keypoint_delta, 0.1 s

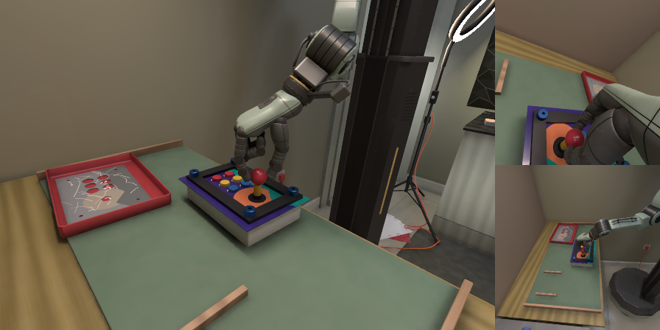R 28 244 502, 0 100 0, -100 0 -10, 14, tips 19 33 149, 20 79 150, 9 53 76, -13 51 68. Base. Camera 1166, 1 41 91, 100 -3 0

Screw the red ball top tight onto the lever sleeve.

R500500499486500495514500509t502514496i502486496m500500500r500500500 B500500500
